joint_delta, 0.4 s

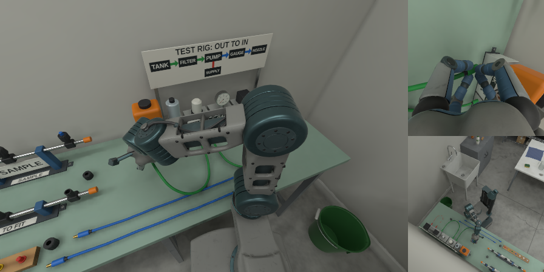R joints 0 -83 -1 119 32 37 71, 423 349 118, 46 25 -85, 87 -30 39, 12, tips 0 -21 157, 10 0 153, 0 10 152, -22 0 158. Torso joints 503. Base. Head -4 47. Camera 19 158 635, 68 -5 -73, -7 -100 0

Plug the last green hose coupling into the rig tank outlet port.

R517529569535536394605488t500515492i492500495m500491495r524500487 B500500500
